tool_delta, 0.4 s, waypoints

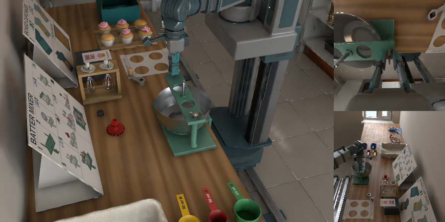R 28 718 1060, 0 100 1, -29 -1 96, 17. Base. Camera 885, 0 65 76, 100 -1 0

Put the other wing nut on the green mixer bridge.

R500500510500500500491
